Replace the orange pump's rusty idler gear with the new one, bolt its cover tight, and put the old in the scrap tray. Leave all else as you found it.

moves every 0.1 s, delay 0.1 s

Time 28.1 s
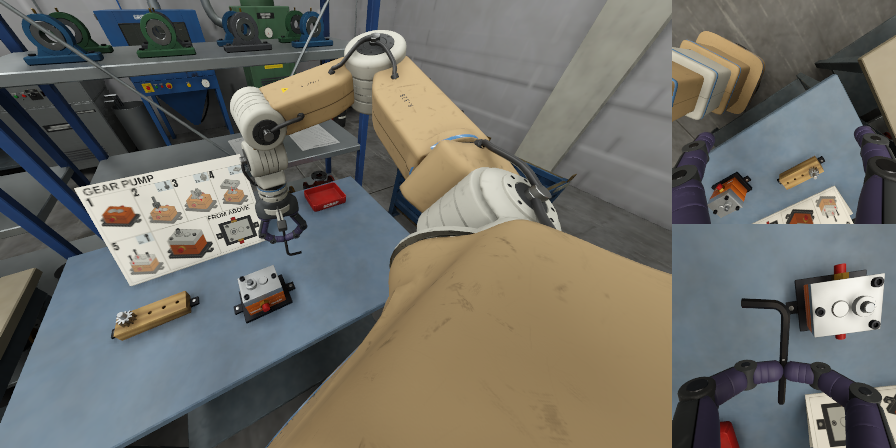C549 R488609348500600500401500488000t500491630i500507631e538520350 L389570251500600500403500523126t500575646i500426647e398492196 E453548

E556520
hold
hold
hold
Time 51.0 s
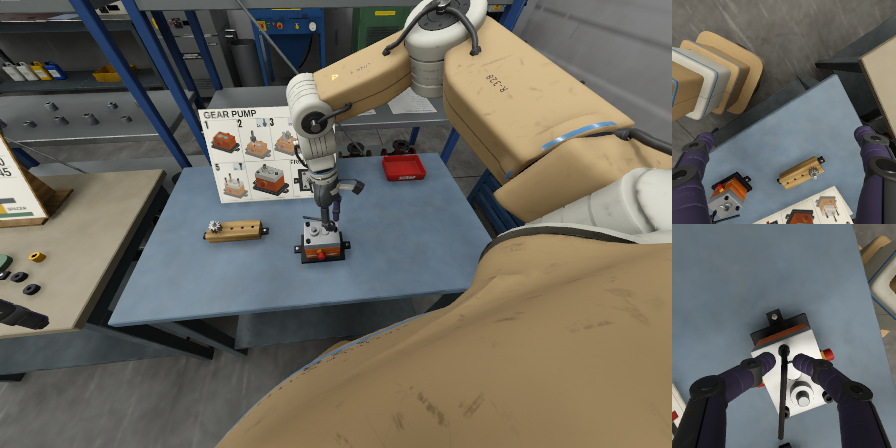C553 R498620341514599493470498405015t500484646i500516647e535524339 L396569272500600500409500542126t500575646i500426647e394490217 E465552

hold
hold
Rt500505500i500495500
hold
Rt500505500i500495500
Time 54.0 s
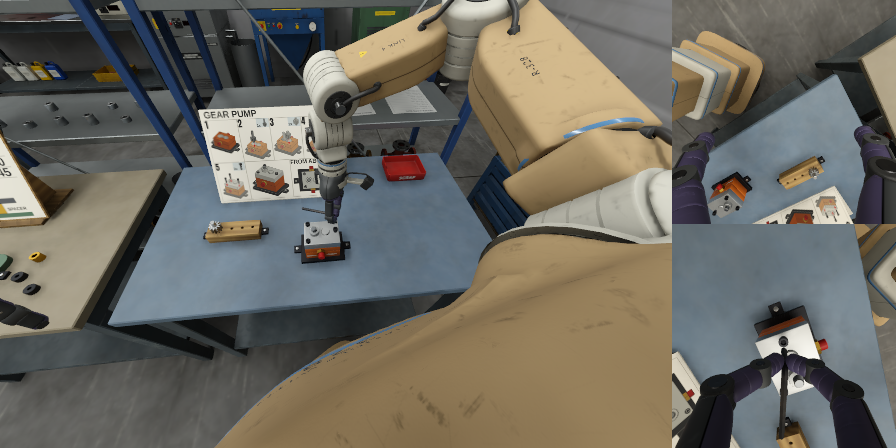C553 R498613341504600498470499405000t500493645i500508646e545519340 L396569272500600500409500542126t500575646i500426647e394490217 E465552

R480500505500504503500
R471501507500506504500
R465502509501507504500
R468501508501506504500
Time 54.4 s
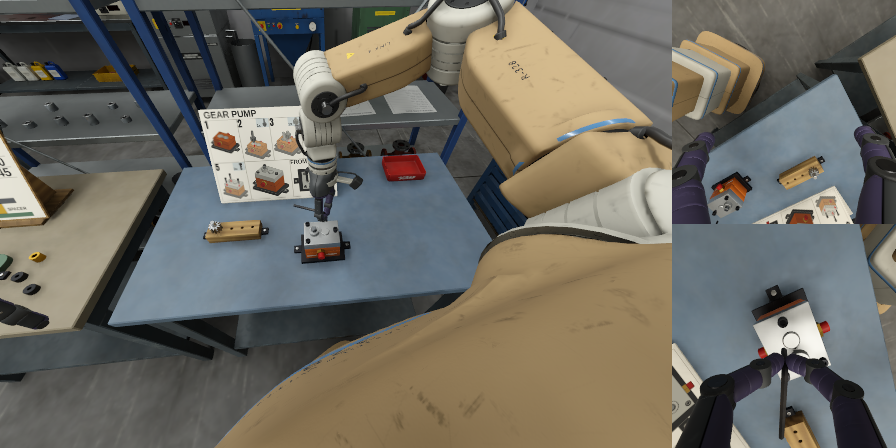C553 R488614344499600498463498407000t500493645i500508646e536521339 L396569272500600500409500542126t500575646i500426647e394490217 E465552

R475500506501505504500
R488500502
R497499500500501501500
R501498499500501501500
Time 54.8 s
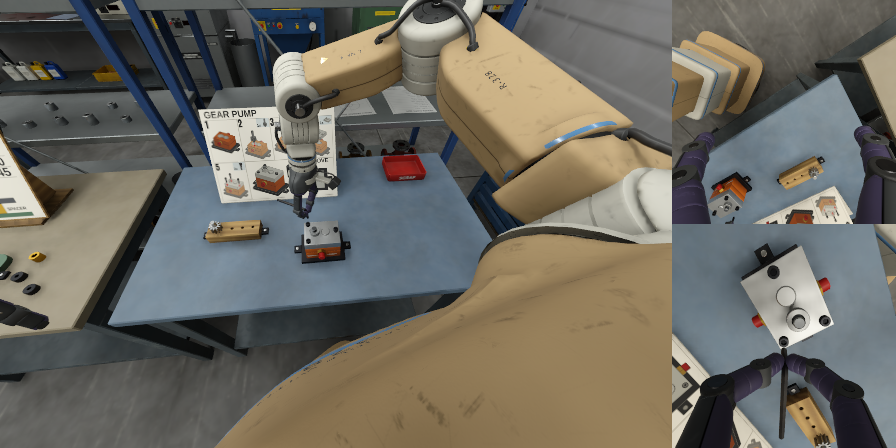C553 R479614346496600498458497409000t500493645i500508646e532523338 L396569272500600500409500542126t500575646i500426647e394490217 E465552

hold
hold
hold
R500500499500498500500
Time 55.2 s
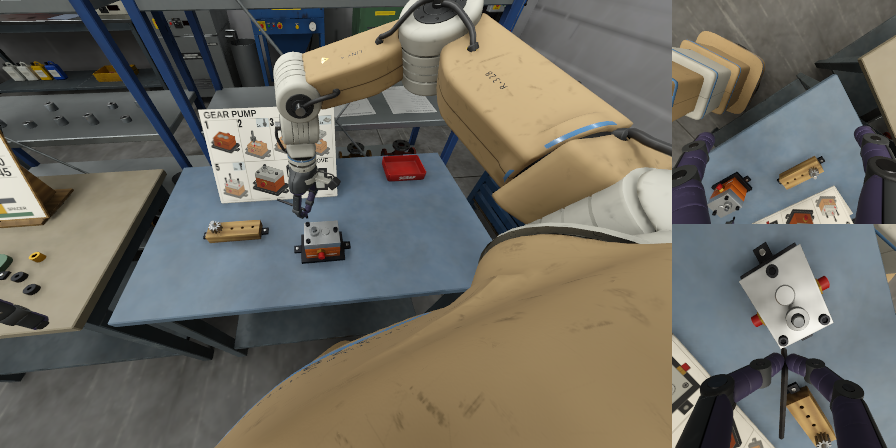C553 R479614346495600498457496410000t500493645i500508646e532523338 L396569272500600500409500542126t500575646i500426647e394490217 E465552

R500502500500495500500
R500504500500493500500
R501504499501495502500
R502504499502498504500
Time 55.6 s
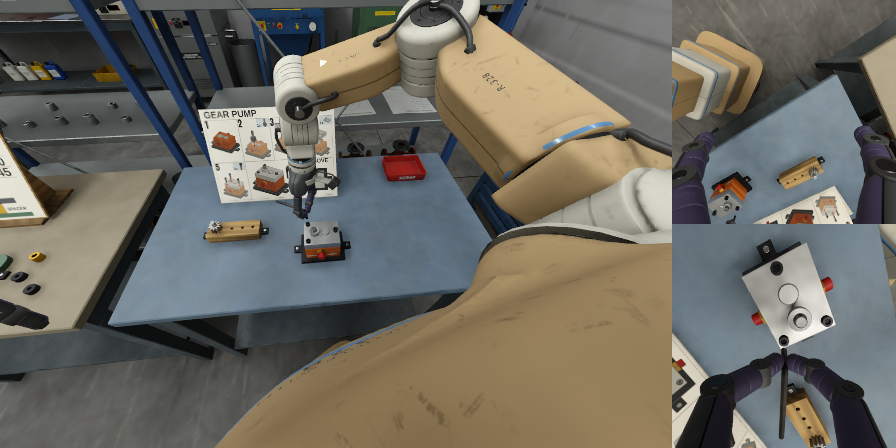C553 R479616346495600498464496407000t500493645i500508646e532524338 L396569272500600500409500542126t500575646i500426647e394490217 E465552

R502504498502500505500
R502504498502500506500
R503504498502500507500
R504504498503500507500
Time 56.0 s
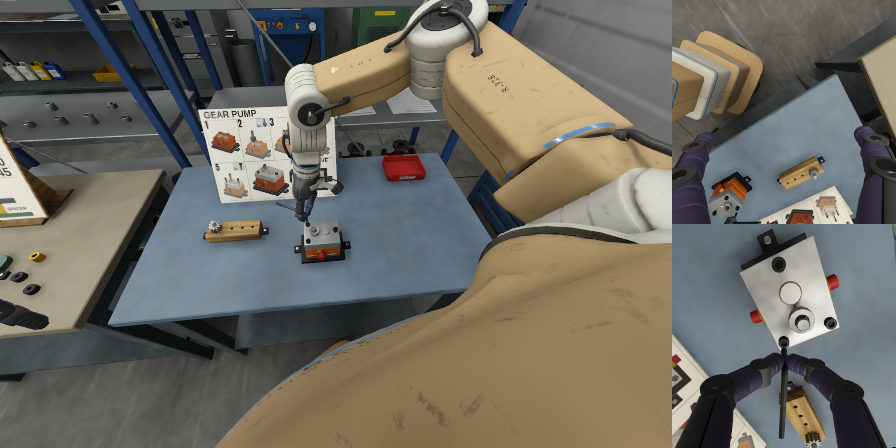C553 R479618346487599501465496406000t500493645i500508646e539526341 L396569272500600500409500542126t500575646i500426647e394490217 E465552

R504504498504500510500e522504505
R504504498505500513500
R504502498503500509500
R502501498
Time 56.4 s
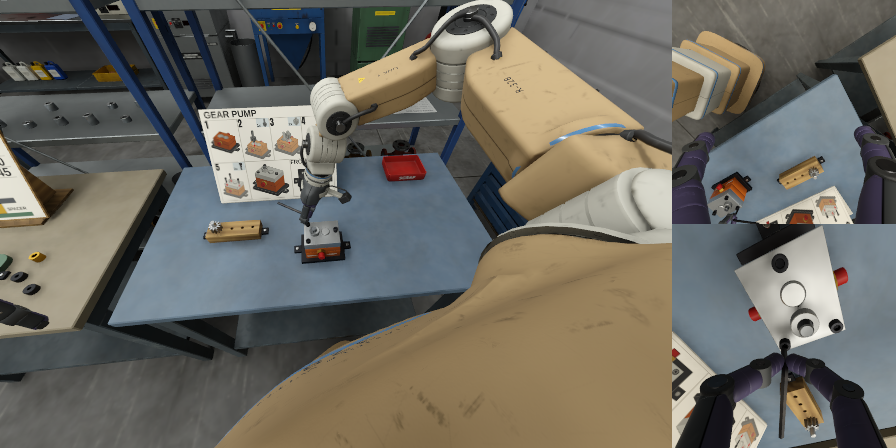C553 R480621346472596507466497406000t500493645i500508646e549528343 L396569272500600500409500542126t500575646i500426647e394490217 E465552

hold
R501500498
hold
R502501499499500498500
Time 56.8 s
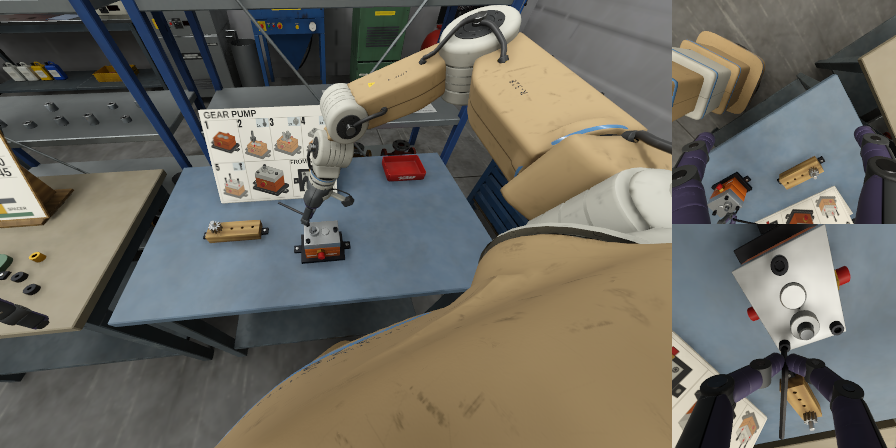C553 R480621346471595507466497406000t500493645i500508646e549528343 L396569272500600500409500542126t500575646i500426647e394490217 E465552

R501501499498500496500
R500501499498500494500
R498501500497500491500
R497502501496500489500
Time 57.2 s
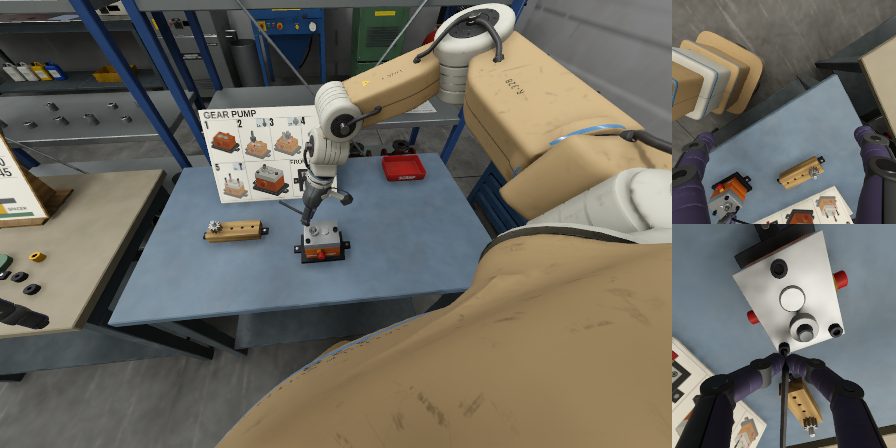C553 R480621346477597504466496406000t500493645i500509646e543527342 L396569272500600500409500542126t500575646i500426647e394490217 E465552

R497503501496500489500
R502499499501500503500
hold
hold
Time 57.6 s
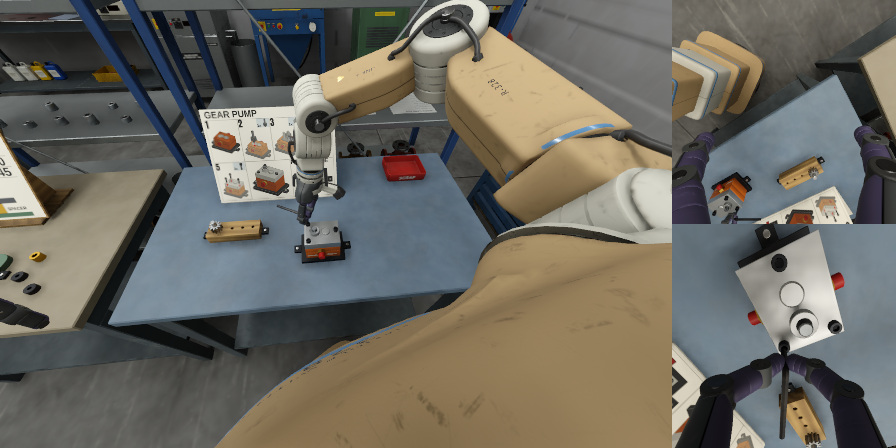C553 R480621346481598503466496406000t500493645i500509646e543527342 L396569272500600500409500542126t500575646i500426647e395490217 E465552

hold
hold
hold
R501499499500500499500
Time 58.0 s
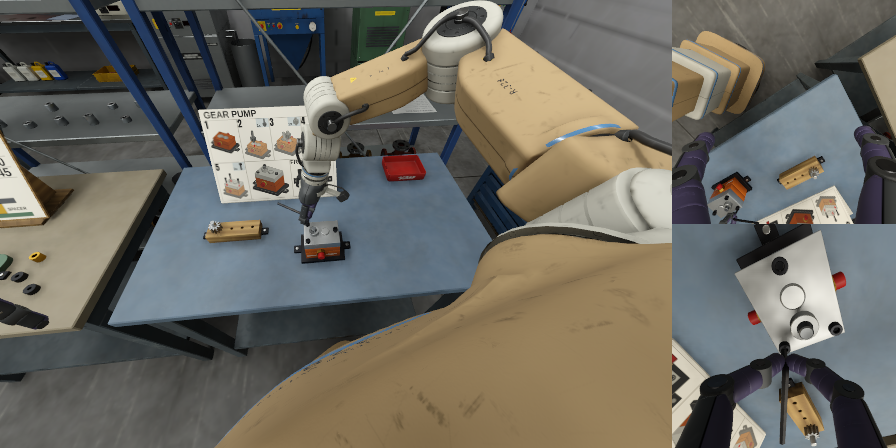C553 R480621346481598503466496406000t500493645i500509646e542527342 L396569272500600500409500542126t500575646i500426647e394490217 E465552

R501499499499501496500
R501500499498501493500
R499502499498500492500
R498503499498500493500
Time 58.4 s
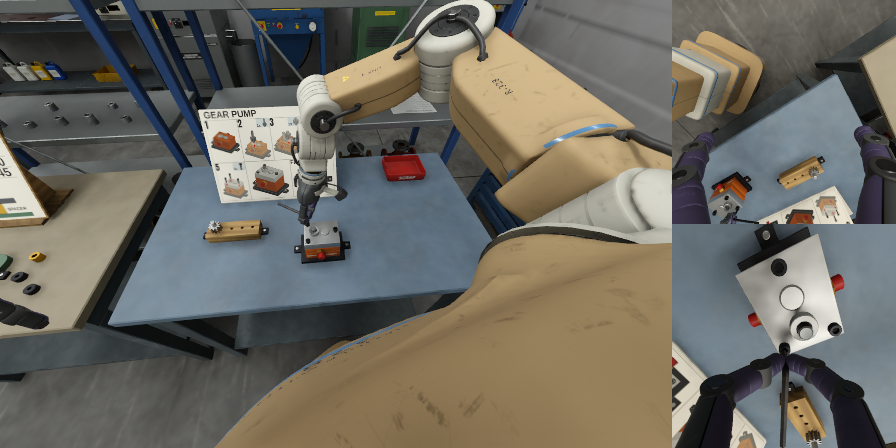C553 R480621346487599501465496406000t500493645i500509646e536527340 L396569272500600500409500542126t500575646i500426647e394490217 E465552

R499503500498500494500
R500504500498500495500
R502499499501500502500
hold
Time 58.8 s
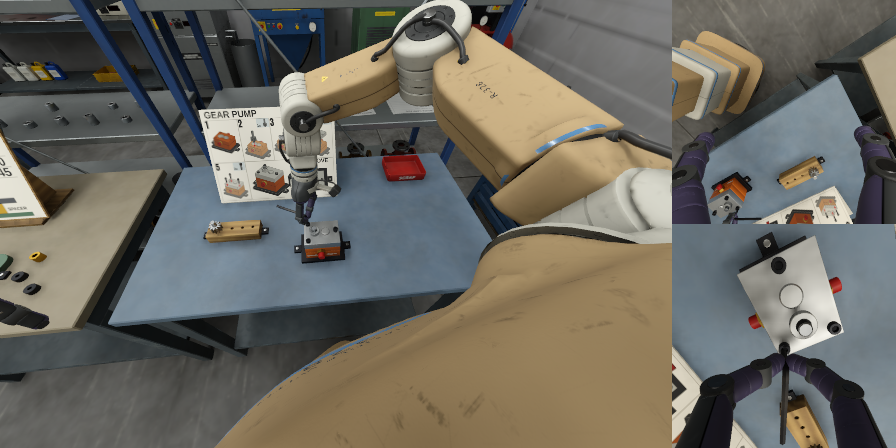C553 R479621347494600499465497407000t500493645i500509646e533527339 L396569272500600500409500542126t500575646i500426647e394490217 E465552

hold
hold
hold
hold
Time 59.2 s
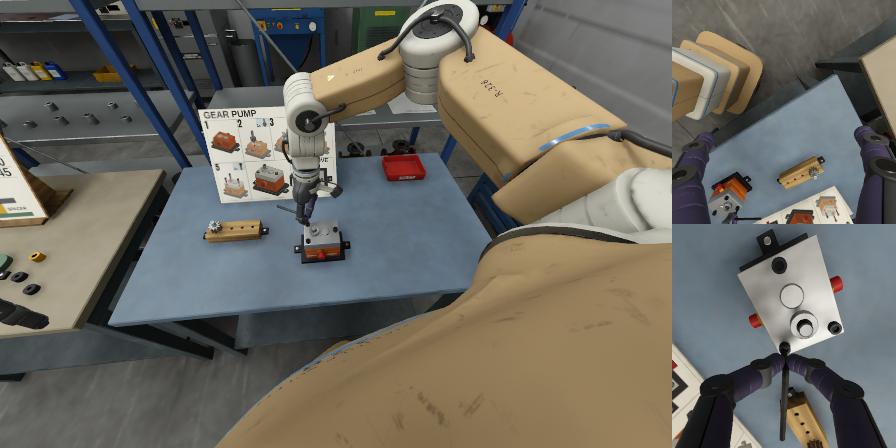C553 R479621346491600500465497407000t500493645i500509646e534527339 L396569272500600500409500542126t500575646i500426647e394490217 E465552

R501497499498500498500
R500495499497500496500
R500491499t500523487i500463475
R500487498500500499500
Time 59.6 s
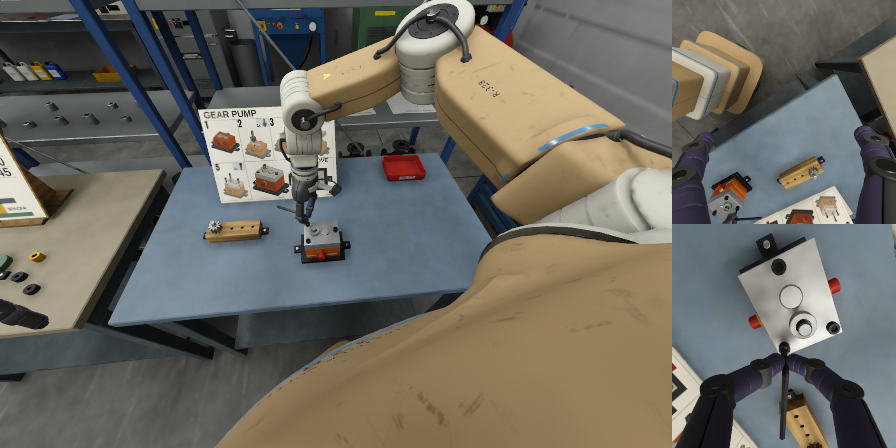C553 R479619346495600497465496407000t500493645i500509646e531526338 L396569272500600500409500542126t500575646i500426647e394490217 E465552

R501487499
R501489499
R501493499
R501496499
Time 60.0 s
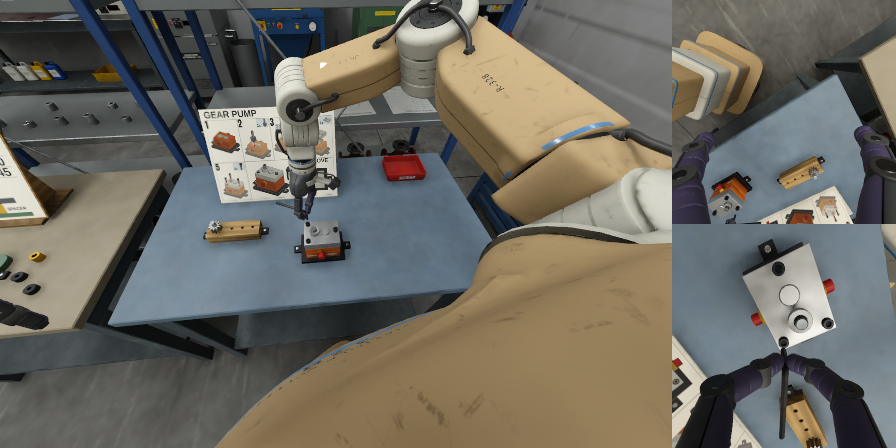C553 R479615346495600497464496407000t500493645i500508646e532523338 L396569272500600500409500542126t500575646i500426647e394490217 E465552

hold
hold
hold
R501499499500501500500
R500501499498501501500
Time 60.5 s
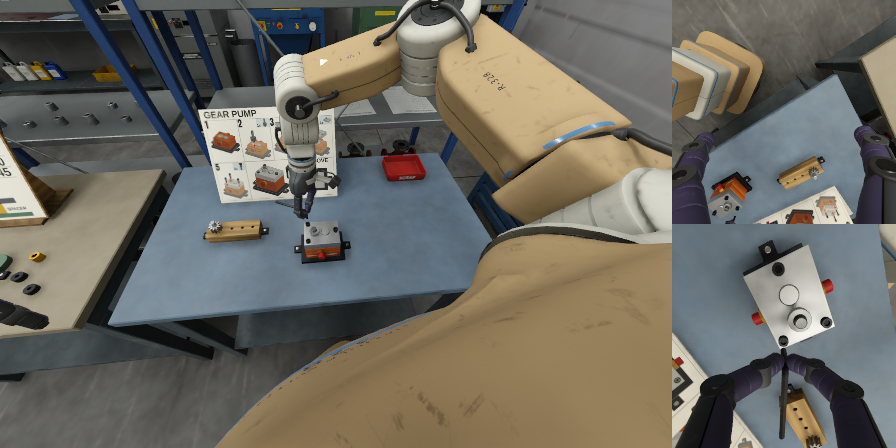C553 R479615346495600497464495407000t500493645i500508646e532523338 L396569272500600500409500542126t500575646i500426647e394490217 E465552

R500504499498501502500
R501505499500501504500
R502504498502500505500
R503504498502500505500
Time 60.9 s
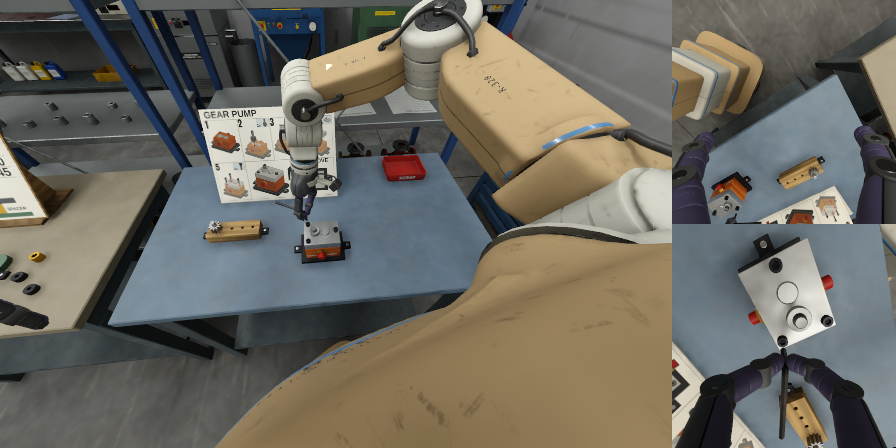C553 R479617346490599497463494407000t500493645i500508646e535525339 L396569272500600500409500542126t500575646i500426647e394490217 E465552

R503504498502500506500
R503504498503500507500
R503504498504500510500
R504504498505500513500
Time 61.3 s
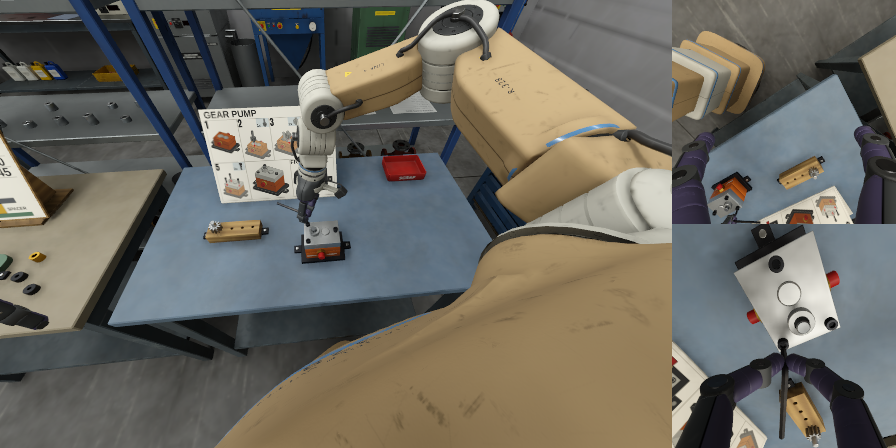C553 R480620346479598501464494407000t500493645i500508646e544528342 L396569272500600500409500542126t500575646i500426647e394490217 E465552

R504503497504500511500
R503501498
R501501498
R500500499
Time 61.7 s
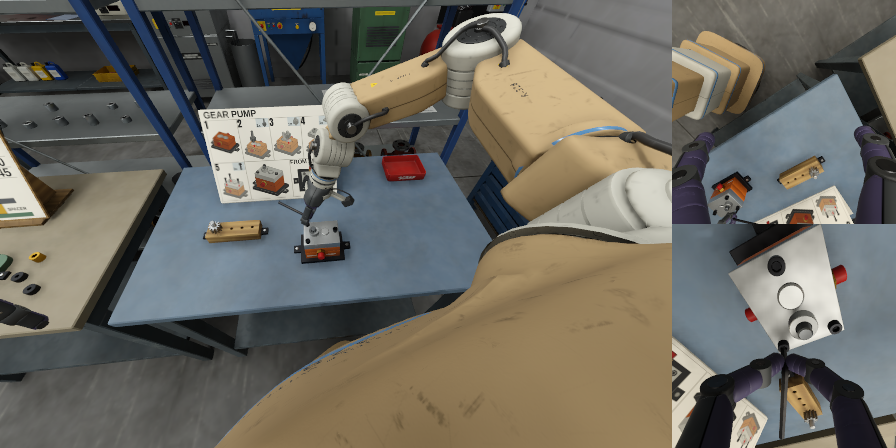C553 R480621346470595505465494407000t500493645i500508646e550530343 L396568272500600500409500542126t500575646i500426647e394490217 E465552

R501500499500500499500
R502501498499500498500
R501501499499500497500
R500501499498500495500
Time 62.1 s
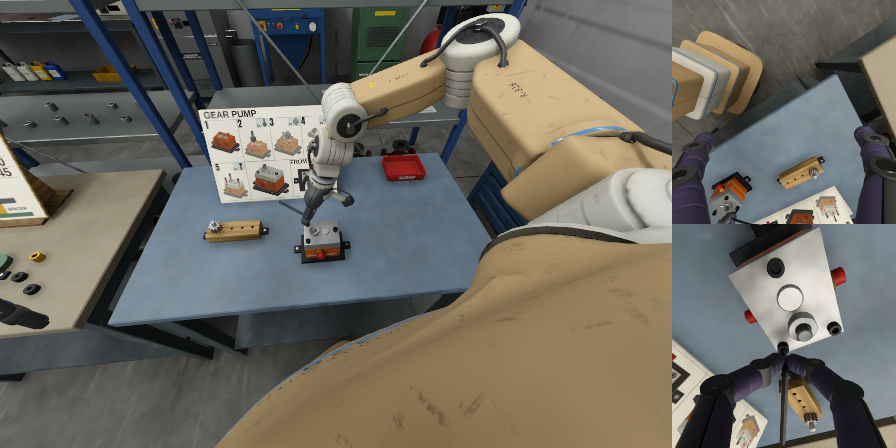C553 R480621346472596504464494407000t500493645i500508646e549530343 L396569272500600500409500542126t500575646i500426647e394490217 E465552

R499501500497500492500
R497501500496500490500
R497502501496500489500
R497503500496500490500
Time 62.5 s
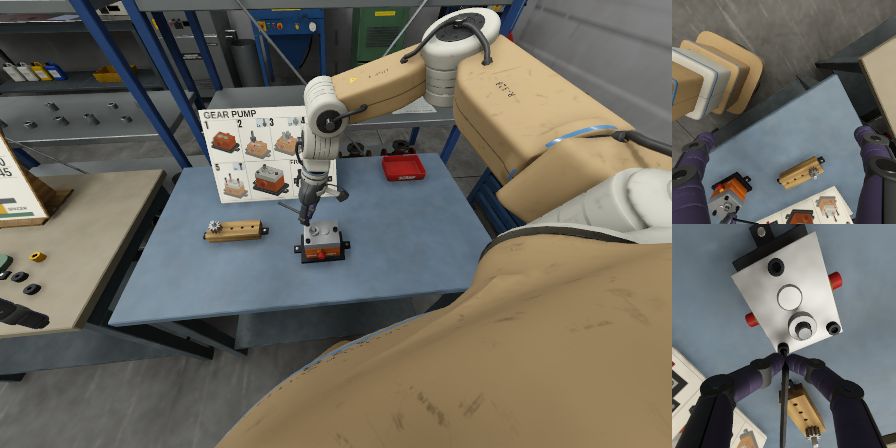C553 R480621346485599499464493407000t500493645i500509646e539529342 L396569272500600500409500542126t500575646i500426647e394490217 E465552

R502499498501500504500
hold
hold
hold
